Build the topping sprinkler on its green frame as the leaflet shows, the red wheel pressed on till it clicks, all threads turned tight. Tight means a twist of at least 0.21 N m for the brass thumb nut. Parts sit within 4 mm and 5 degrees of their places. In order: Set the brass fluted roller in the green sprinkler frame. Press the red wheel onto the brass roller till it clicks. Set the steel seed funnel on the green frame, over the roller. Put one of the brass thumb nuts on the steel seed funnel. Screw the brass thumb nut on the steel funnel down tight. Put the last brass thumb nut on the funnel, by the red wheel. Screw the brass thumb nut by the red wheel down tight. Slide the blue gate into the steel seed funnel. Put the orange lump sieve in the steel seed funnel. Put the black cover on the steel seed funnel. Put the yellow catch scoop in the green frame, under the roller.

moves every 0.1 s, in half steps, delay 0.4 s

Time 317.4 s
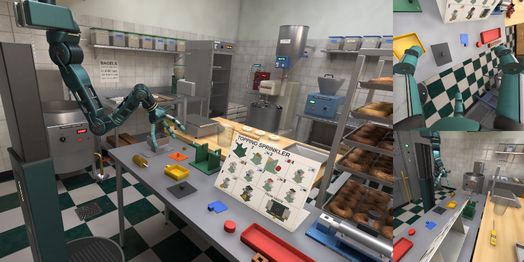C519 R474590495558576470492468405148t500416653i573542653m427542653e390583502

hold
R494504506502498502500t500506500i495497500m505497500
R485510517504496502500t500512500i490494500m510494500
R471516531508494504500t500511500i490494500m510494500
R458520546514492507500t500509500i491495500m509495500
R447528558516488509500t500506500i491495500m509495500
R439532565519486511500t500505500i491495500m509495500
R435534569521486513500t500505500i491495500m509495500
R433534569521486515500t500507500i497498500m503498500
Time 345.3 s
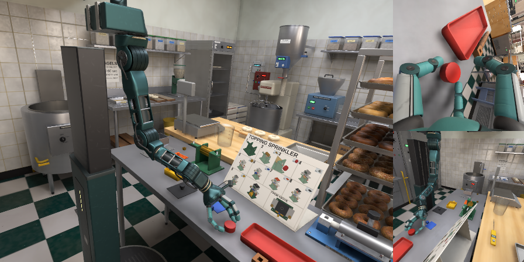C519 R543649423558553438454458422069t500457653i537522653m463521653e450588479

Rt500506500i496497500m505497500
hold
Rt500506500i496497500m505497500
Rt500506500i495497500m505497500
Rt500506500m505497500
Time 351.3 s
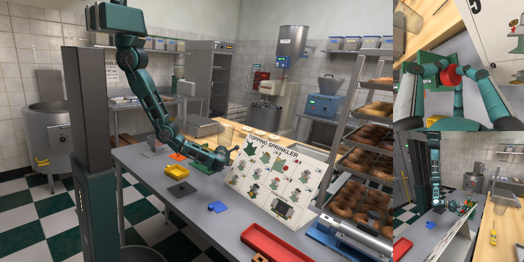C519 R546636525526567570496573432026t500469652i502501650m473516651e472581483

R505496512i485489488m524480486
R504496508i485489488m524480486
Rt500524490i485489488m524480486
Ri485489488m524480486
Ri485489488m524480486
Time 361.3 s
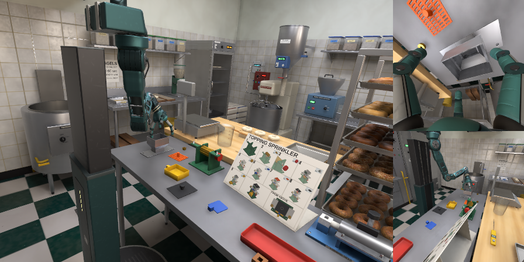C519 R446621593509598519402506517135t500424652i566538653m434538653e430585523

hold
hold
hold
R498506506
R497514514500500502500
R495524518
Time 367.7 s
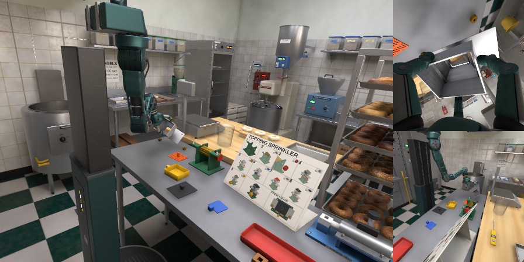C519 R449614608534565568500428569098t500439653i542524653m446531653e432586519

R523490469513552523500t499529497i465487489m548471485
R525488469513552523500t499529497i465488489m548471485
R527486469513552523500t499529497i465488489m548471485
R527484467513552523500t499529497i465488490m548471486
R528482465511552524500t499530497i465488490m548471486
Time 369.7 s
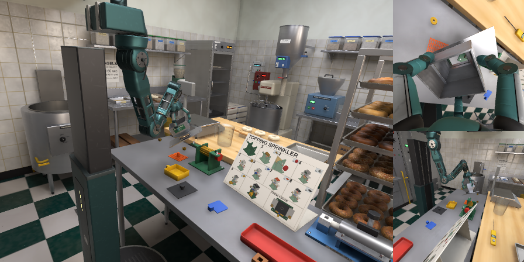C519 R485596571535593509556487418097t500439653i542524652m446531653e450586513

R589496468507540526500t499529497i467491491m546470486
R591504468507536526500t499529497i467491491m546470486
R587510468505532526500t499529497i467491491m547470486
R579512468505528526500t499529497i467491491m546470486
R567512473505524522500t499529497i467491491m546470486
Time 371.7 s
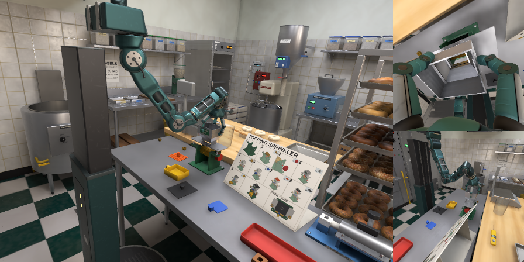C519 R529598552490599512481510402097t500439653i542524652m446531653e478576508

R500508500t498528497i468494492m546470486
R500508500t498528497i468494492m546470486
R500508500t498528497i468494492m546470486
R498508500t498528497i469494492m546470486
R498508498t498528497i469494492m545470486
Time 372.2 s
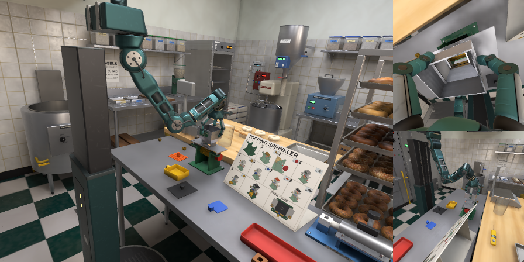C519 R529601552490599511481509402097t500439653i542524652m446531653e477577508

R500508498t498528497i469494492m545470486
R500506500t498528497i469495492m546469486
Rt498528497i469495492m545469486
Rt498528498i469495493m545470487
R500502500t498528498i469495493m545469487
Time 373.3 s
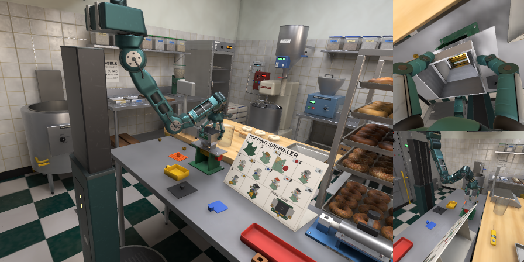C519 R529604552490599511481509402097t500439653i542524652m447531653e476577507

Rt498528498i469496493m544469487
Rt498528498i469496493m545469487
Rt498528497i469496493m545469486
Rt498527498i470495493m544471488
R500502500t499513500i487496498m522485498
R500504500t500499500i500500501m500500501
Ri501500500m499500500
R500504500t500499500i501501500m499501500
Rt500499500i502501500m499500500
Rt500497500i503502500m498501500
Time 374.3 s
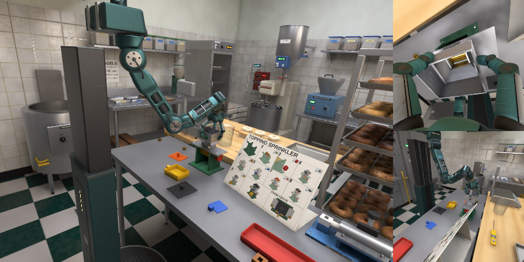C519 R529604552490599512481510402098t500438653i542524652m446531653e476577507

Rt500492500i512507500m493504500
Rt500488500i519511500m486508500
Rt500493500m490506500
Rm496502500
Rm503498500
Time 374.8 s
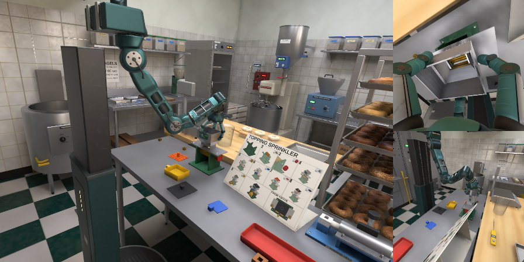C519 R529605552490599511481509402106t500435653i545526653m442533653e476578507

Rm504497500
Rm504498500
hold
hold
hold
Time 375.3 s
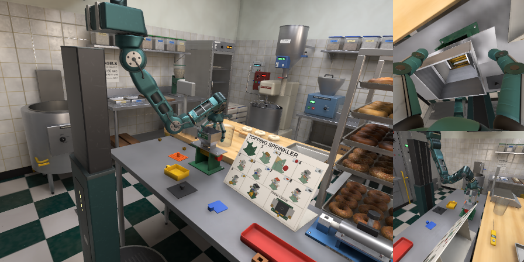C519 R529605552490599511481509402132t500426653i563536653m434538653e476578507

hold
hold
R500502500
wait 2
R500498500
R500488500
R500474502500500498500
R500456508500498496500
R499444518502496490500t500502500i498499500m501499500
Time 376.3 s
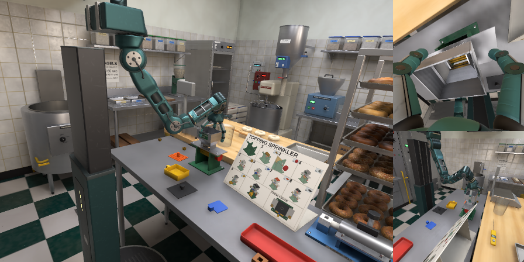C519 R529605552490599511481509402130t500426653i563536653m437537653e476578507

R496434536505496484500t500508500i493496500m506497500
R488430555509494478500t500511500i490494500m509495500
R477438577511490471500t500510500i490494500m509495500
R468452592515488471500t500507500i490494500m509495500
R456470598515488475500t500505500i490494500m509495500
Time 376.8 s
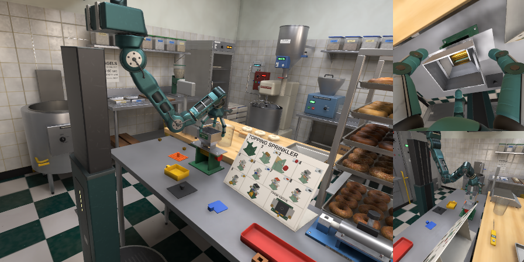C519 R529594555496599512483511402128t500427653i562536653m437536653e478575510

R446486600517488481500t500504500i490494500m509495500
R436504599517490485500t500506500i490494500m509495500
R432516595514490491500t500508500i490494500m510495500
R426522591512488495500t500509500i490494500m510494500
R424526587510488498500t500508500i489494500m510494500
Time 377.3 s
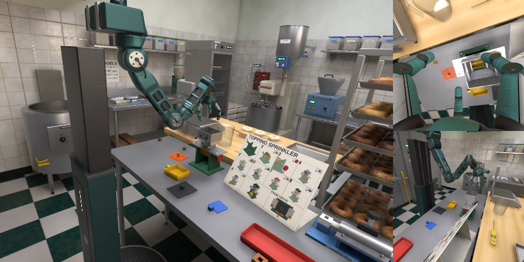C519 R522581578518595525497526403097t500440653i547527653m451529653e471576520

R420530584506488500500t500510500i489494500m511494500
R418530584502488502500t500512500i490494500m511493500
R416528582496490504500t500512500i495497500m511494500
R413524580492490506500t500512500i496498500m506497500
R411520580490490506500t500506500m502499499
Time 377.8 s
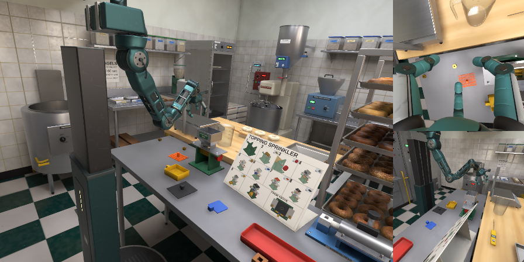C519 R504585602520591536507535407071t500451653i534520653m463521653e460579524

R411516580486490507500t500508497i488493495m512493495
R407514576480490509500t500502500i499499500m501499500
R403514572478492509500t500504499i496498499m503498499
R401516562476494509500t500511497i490494495m510494495
R400516553474494509500t500502501i503502501m497502501
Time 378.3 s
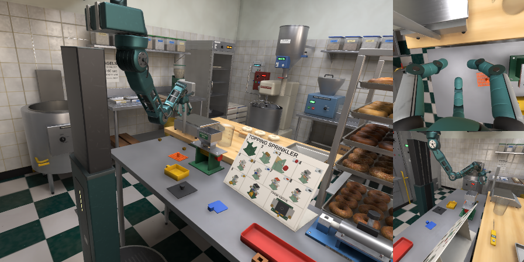C519 R481592624513593533515531406043t500467653i525514653m475514653e452576535

R406516540476496507500
R417516528480496505500
R437512517486498505500
R456508510490498502500
R478506503
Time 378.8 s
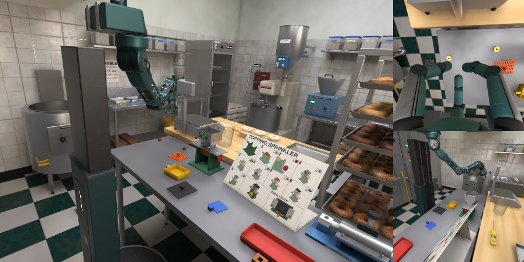C519 R454597642504599513520512403022t500477650i515508649m485509649e444561555

R494502500
hold
hold
hold
hold
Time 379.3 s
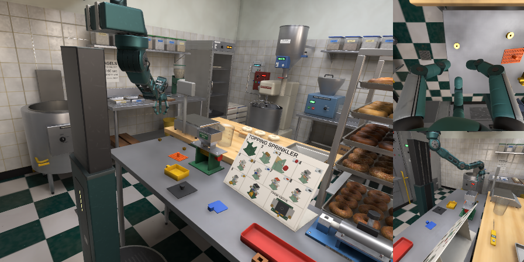C519 R438600647501600500522500403037t500473653i523513652m476514653e437550564

R500502500
R500510500e500510502
R500522500e500522502
R500534498e500534500
R500542500e500536500
R500546500e500538500
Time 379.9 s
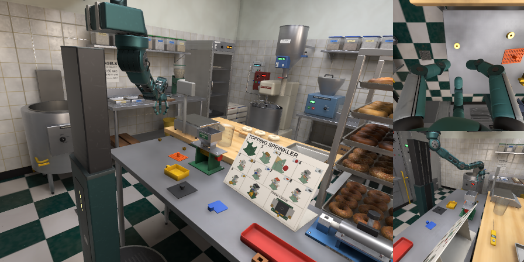C519 R438601647501600500522500403038t500473653i523513652m476514653e438551564

R500542500e500538502
R500538500e500538502
R502538500e500538502
R502536500e500538502
R500538500e500538500
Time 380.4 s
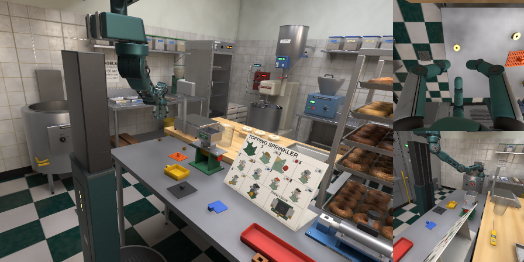C519 R438610646501600500522500403038t500473653i523513652m476514653e438558564

R500536500e500538500
R500536500e500538502
R500538500e500540502
R500540500e500540500
R500540498e500538500
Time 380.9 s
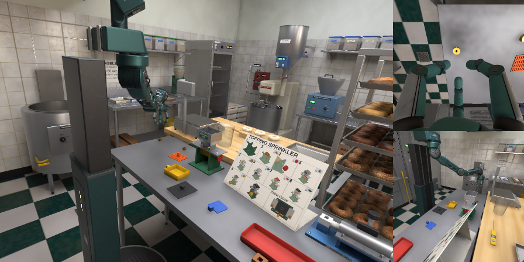C519 R438621647501600500522500403038t500473653i523513652m476514653e438569564

R500536498e500536500
R500534500e500534502
R500534500e500536502
R500534500e500536502
R500534500e500536502
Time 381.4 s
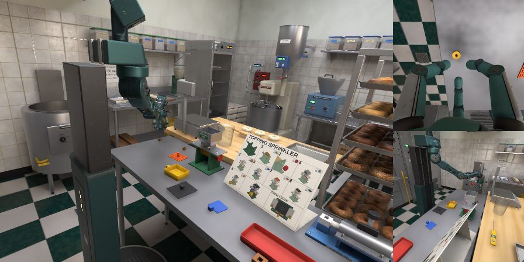C519 R438633646501600500522500403038t500473653i523513652m476514653e438582563

R500536500e500536502
R500530500e500536502
R500520500e500530502
Re500516502
hold
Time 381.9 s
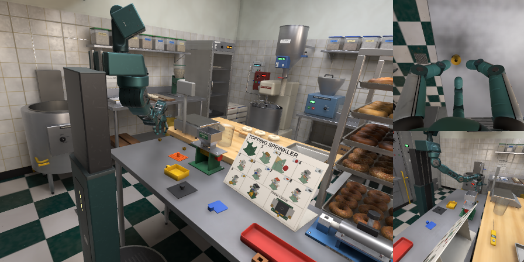C519 R438642646501600500522500403038t500473653i523513652m476514653e438591564

hold
hold
hold
R500490500
R502478500
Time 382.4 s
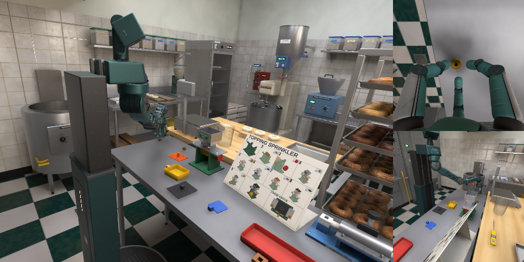C519 R438645647501600500522500403038t500473653i523513652m476514653e438595564

R502460500
R500450500
R500444502
R500446500498500502500
R500458500
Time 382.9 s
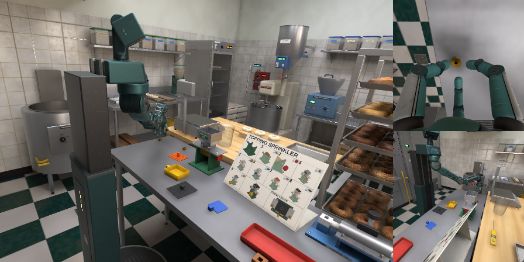C519 R439641646501600500522500403038t500473653i523513652m476514653e438595564

R502470500
hold
R500496500
hold
hold
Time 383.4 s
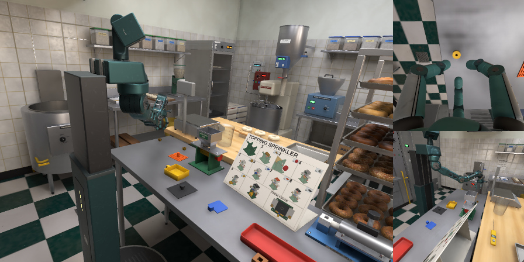C519 R439628647500600500522500403038t500473653i523513652m476514653e438590567

R500510500
R500522500
R500538500
R500548500
R500554498
R500552500502500498500
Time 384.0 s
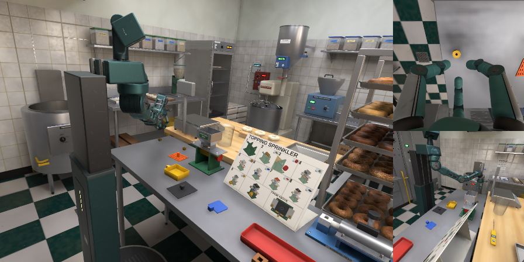C519 R439629647500600499522500403038t500473653i523513652m476514653e438591566

R500542500
R500530498
R500514498
hold
hold
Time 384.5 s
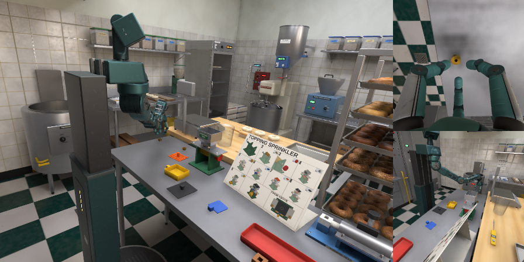C519 R439642647501600500522500403038t500473653i523513652m476514653e438595564

R496508502
R494518504500500502500
R494528506
R496534504
R498530502
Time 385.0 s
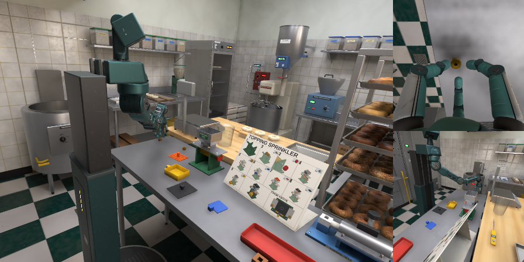C519 R439645646501600500522500403038t500473653i523513652m476514653e438595564

R500522500
R500512500
hold
hold
Rt500504500i498499500m503499500
